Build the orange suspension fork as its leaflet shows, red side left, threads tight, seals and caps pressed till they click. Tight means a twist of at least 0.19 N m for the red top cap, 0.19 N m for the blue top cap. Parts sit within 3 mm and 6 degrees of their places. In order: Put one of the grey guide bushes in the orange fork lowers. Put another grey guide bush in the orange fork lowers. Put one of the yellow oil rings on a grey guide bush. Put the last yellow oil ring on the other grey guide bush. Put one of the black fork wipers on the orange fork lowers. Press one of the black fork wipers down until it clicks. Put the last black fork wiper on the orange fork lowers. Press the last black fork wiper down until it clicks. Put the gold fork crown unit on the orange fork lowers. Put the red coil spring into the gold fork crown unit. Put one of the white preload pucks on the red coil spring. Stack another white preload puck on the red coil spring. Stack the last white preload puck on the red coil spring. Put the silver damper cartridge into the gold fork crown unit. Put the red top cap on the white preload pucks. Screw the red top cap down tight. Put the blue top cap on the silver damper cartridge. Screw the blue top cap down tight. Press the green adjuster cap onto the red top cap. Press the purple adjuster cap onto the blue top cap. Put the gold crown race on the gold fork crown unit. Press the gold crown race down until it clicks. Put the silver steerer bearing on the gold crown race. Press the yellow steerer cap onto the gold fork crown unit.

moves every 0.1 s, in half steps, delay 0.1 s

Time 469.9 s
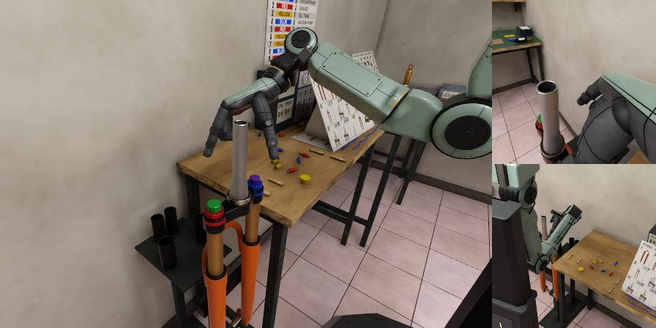C529 R504561375499586449400500502077t519491648i520621649m508553589r486548580e602539359

R559536550505500502500t500512500i500489500
R564546552504500500500t500509500i500490500
R564546552506500499500t500509500i500490498
R563546554506500499500t500508497i500490492
R563546554506498499500t500510490i501490486
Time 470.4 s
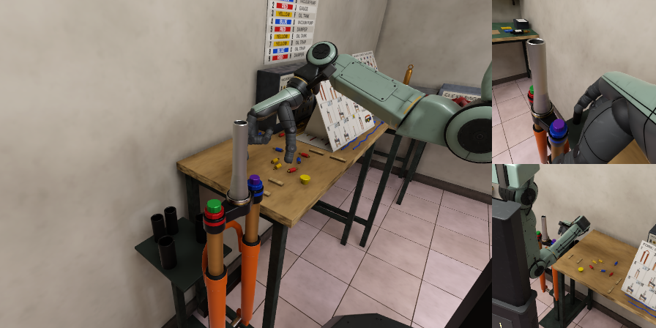C529 R520572389497589454400498503049t520508649i520601649m508553589r486548580e608539355

R565544553506498499500t501510484i502491483
R565544553509500500500t502509483i502491489
R565544553509500500500t502508489i501491495
R565544553506500499500t501506495i500497499
R564544556506500499500i500497500
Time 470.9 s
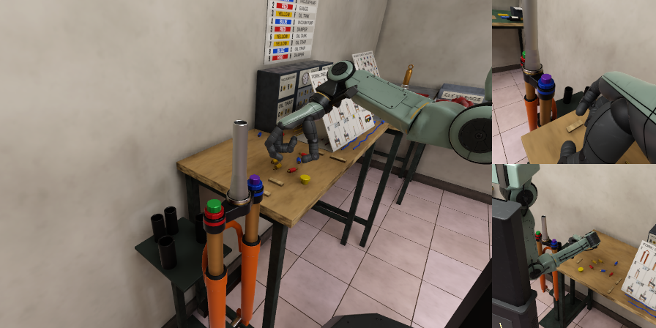C529 R537583403496591458400497503028t522523630i522586631m508553589r486548580e609539354

R563544554506498499500i500498500
R556544549505498497500
R544540540t500503500
R526524522504500498500t500502500i500498499r500500499
R508508507t500501500i500500499r501500500
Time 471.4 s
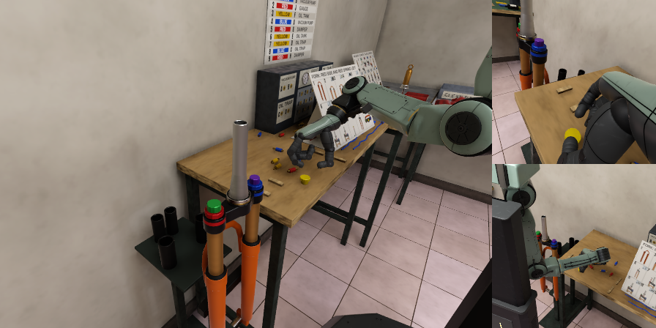C529 R554596417496592462400497503021t522528629i523583631m508553589r486548580e608539360

Rt500501500i500501500r500500501
Rt500501500r500500501
R496502502
R488512502
R479524502
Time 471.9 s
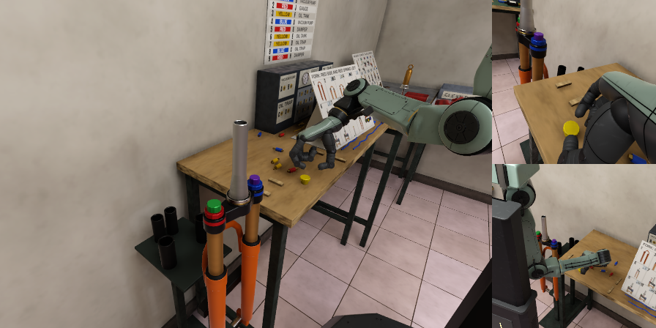C529 R554597417496593463400497503019t522530628i523583630m508553589r487548580e608539360

R480532501
R487532500
R493520499
hold
hold
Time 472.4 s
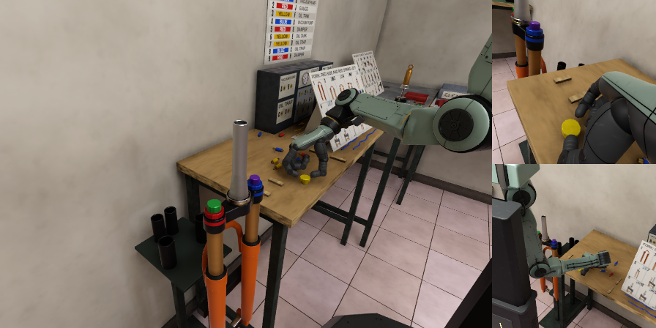C529 R550604418497593462400497503019t522530628i523583630m508553589r487548580e607539362

hold
hold
Rt500503500i500497500
Rt500505500i500495500
Ri501495500
Ri501495500
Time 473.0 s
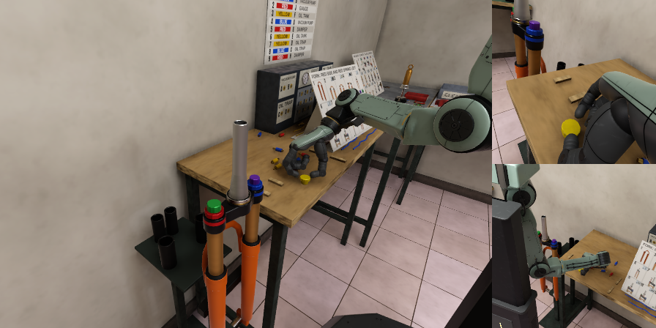C529 R550604418496593463400497503016t522532629i523581630m508553589r487548580e607539362

Ri501495500
Ri500498500
Rt500501499i500497499m500500499r500500499
Rt501505498i501495497m500500496r500500496
Rt501508497i501492496
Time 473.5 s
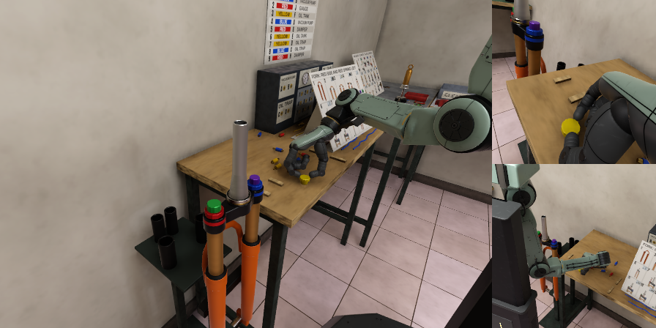C529 R550604418496593463400497503012t522534629i523577631m508553589r487548580e607539362

Rm500500496r500500496
R500498500t501510496i502489496m500500496r500500497
R500496500t500510496m500500496r500500497
R500488500m500500496r500500497
R500478500m500500496r500501497
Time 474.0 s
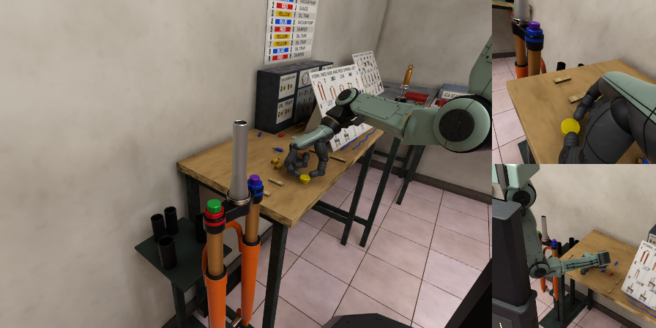C529 R550603418496593463400497503011t523534629i524576631m508553582r487548574e607539362

R500480500
Rm500500497r500501497
R500498500
Rm500501498r500501497
hold
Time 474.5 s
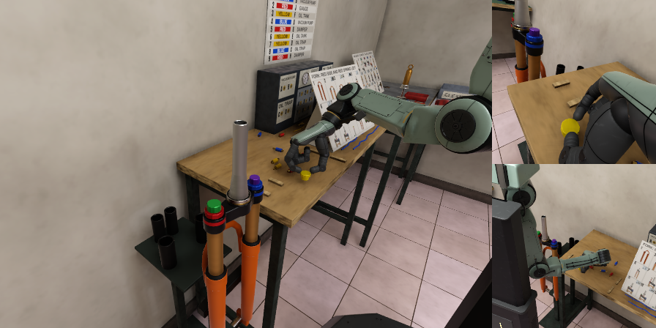C529 R550600418496593463400497503011t522534629i524576631m508553577r487550569e607539362

R493484490
R480454476r500501499
R468432462
R456426451
R450426445
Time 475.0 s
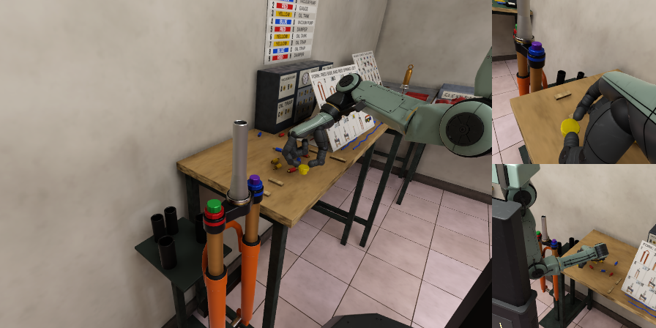C529 R546591413497593463400497503012t522534629i524576631m508554576r487551567e608539358

R450426445
R451424447
R454422448
R454420448
R452420449
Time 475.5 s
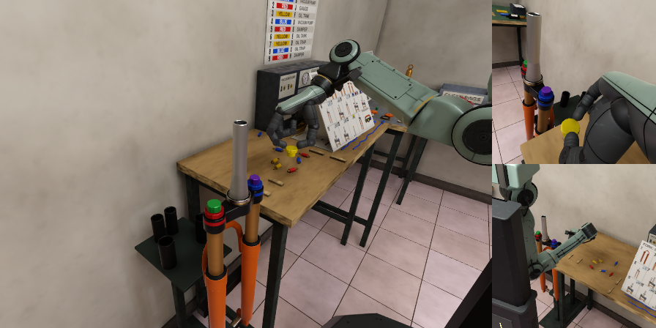C529 R531567397497593464400498503012t522534629i524576631m508554576r487551567e609539353

R452422449
R452422449
R452424449
R450426445
R446432443
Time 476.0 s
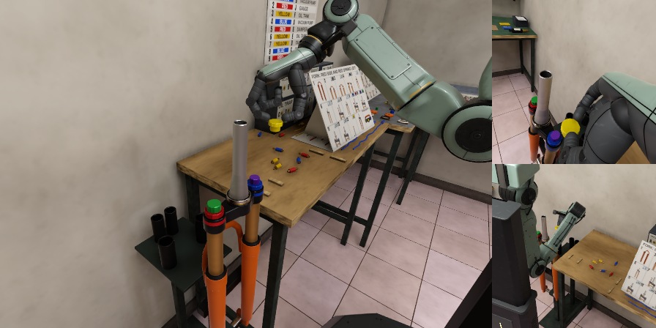C529 R517546382497593464400498503012t522534629i524576631m508554576r487551567e603539358

R443442437
R443462437
R447488440
R463502456
R483504482
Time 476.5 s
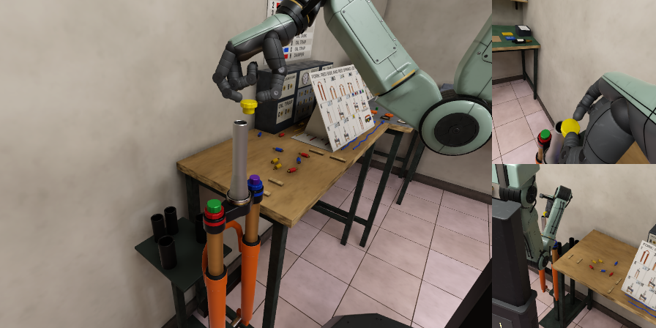C529 R502535366497593463400498502012t522534629i524576631m508554576r487551567e594538360

hold
R501500502
hold
hold
hold
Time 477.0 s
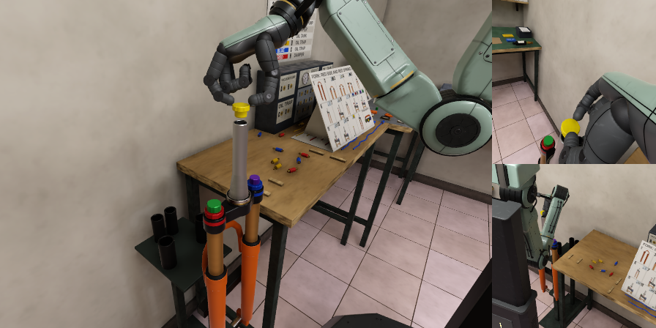C529 R501535365497593463400497503012t522534629i524576631m508554576r487551567e594538360

hold
hold
hold
R499508503
R499516503
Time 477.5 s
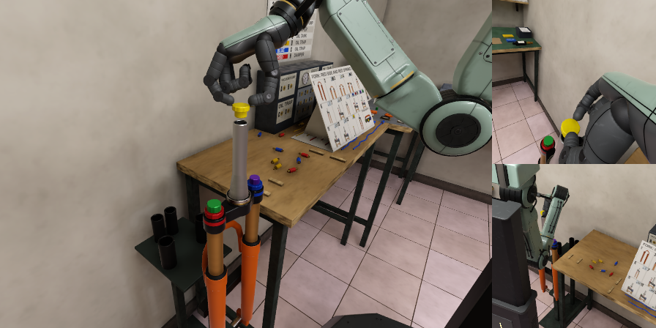C529 R501536365496593463400497503012t522534629i524576631m508554576r487551567e594538360

R498514501
R500510500
R500508500
R500510500
R500510500
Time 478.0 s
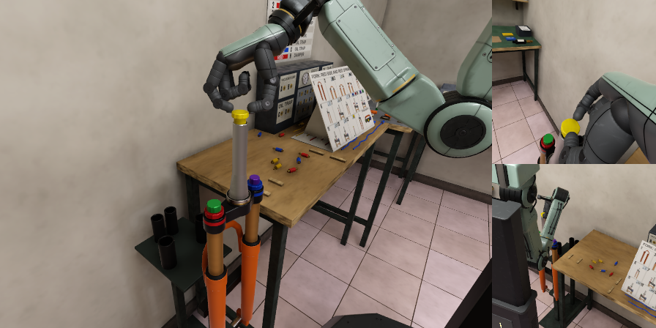C529 R501539365496593463400497503012t522534629i524576631m508554576r487551567e596538359

R500512500
R499508498
hold
hold
R498506501
